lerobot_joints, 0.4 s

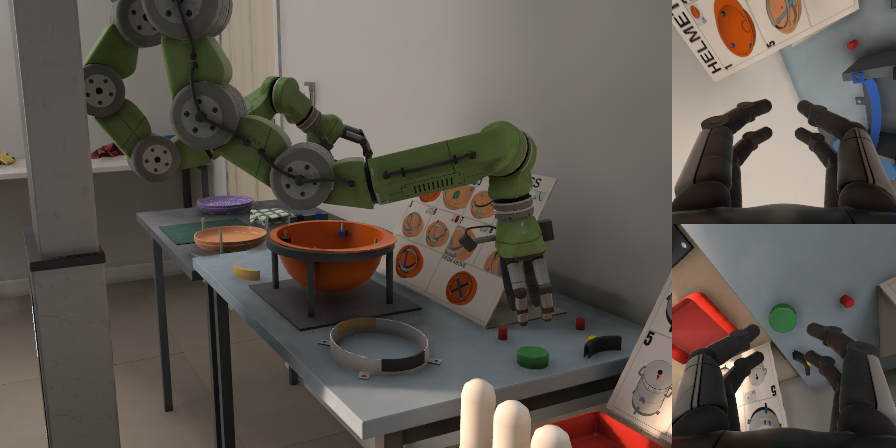R joints 29 8 36 59 143 113 51, 536 -450 915, 17 -9 -98, 46 89 0, 52, tips 18 -34 147, 18 34 147, -18 34 147, -18 -33 147. L joints 0 -36 60 95 157 82 131, 562 197 1069, 77 0 -64, -58 44 -69, 28, tips 18 22 147, 18 -22 146, -18 -22 146, -18 22 146. Torso joints 803. Base. Camera -187 -1293 1293, 41 89 -22, 91 -42 -2
{"right_j1.pos": 29.2, "right_j2.pos": 8.0, "right_j3.pos": 36.3, "right_j4.pos": 59.0, "right_j5.pos": 143.3, "right_j6.pos": 112.8, "right_j7.pos": 51.4, "right_grip.pos": 41, "right_thumb_x.pos": 18.4, "right_thumb_y.pos": -34.2, "right_thumb_z.pos": 146.5, "right_index_x.pos": 18.4, "right_index_y.pos": 33.6, "right_index_z.pos": 146.8, "right_middle_x.pos": -18.4, "right_middle_y.pos": 33.5, "right_middle_z.pos": 146.8, "right_ring_x.pos": -18.4, "right_ring_y.pos": -33.5, "right_ring_z.pos": 146.8, "left_j1.pos": 0.0, "left_j2.pos": -35.6, "left_j3.pos": 59.7, "left_j4.pos": 95.1, "left_j5.pos": 156.7, "left_j6.pos": 81.7, "left_j7.pos": 130.7, "left_grip.pos": 22, "left_thumb_x.pos": 18.4, "left_thumb_y.pos": 21.9, "left_thumb_z.pos": 146.6, "left_index_x.pos": 18.4, "left_index_y.pos": -21.8, "left_index_z.pos": 146.4, "left_middle_x.pos": -18.4, "left_middle_y.pos": -21.8, "left_middle_z.pos": 146.4, "left_ring_x.pos": -18.4, "left_ring_y.pos": 21.7, "left_ring_z.pos": 146.4, "t1.pos": 803.3, "forward.pos": 0.0, "left.pos": 0.0, "turn_left.pos": 0.0}

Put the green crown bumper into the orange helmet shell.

{"right_j1.pos": 29.2, "right_j2.pos": 23.6, "right_j3.pos": 27.2, "right_j4.pos": 39.8, "right_j5.pos": 144.9, "right_j6.pos": 109.5, "right_j7.pos": 27.0, "right_grip.pos": 42, "right_thumb_x.pos": 18.4, "right_thumb_y.pos": -34.1, "right_thumb_z.pos": 146.5, "right_index_x.pos": 18.4, "right_index_y.pos": 33.8, "right_index_z.pos": 146.8, "right_middle_x.pos": -18.4, "right_middle_y.pos": 33.8, "right_middle_z.pos": 146.8, "right_ring_x.pos": -18.4, "right_ring_y.pos": -33.8, "right_ring_z.pos": 146.8, "left_j1.pos": 0.1, "left_j2.pos": -35.8, "left_j3.pos": 59.7, "left_j4.pos": 95.3, "left_j5.pos": 156.8, "left_j6.pos": 81.7, "left_j7.pos": 130.7, "left_grip.pos": 23, "left_thumb_x.pos": 18.4, "left_thumb_y.pos": 22.4, "left_thumb_z.pos": 146.7, "left_index_x.pos": 18.4, "left_index_y.pos": -22.4, "left_index_z.pos": 146.9, "left_middle_x.pos": -18.4, "left_middle_y.pos": -22.4, "left_middle_z.pos": 146.9, "left_ring_x.pos": -18.4, "left_ring_y.pos": 22.3, "left_ring_z.pos": 146.9, "t1.pos": 803.3, "forward.pos": 0.1, "left.pos": -0.1, "turn_left.pos": 0.0}
